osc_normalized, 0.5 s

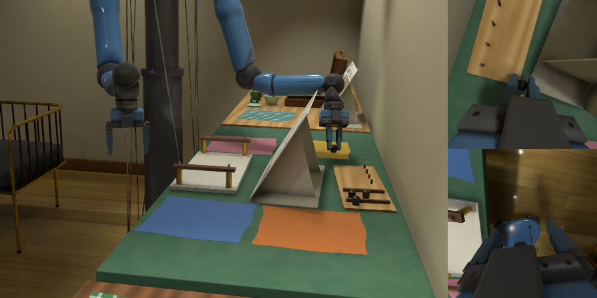R 527 -142 914, 0 0 -100, 0 -100 0, 94. L 417 548 877, 45 -10 -89, -18 -98 2, 21. Base. Camera 2116 -130 1338, -95 17 -26, 17 99 2

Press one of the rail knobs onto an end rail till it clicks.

[0.000, 0.000, 0.000, 0.000, 0.000, 0.000, -1.00, -0.561, -0.262, 0.229, 0.043, 0.288, 0.299, 1.00, 0.000, 0.000, 0.000]
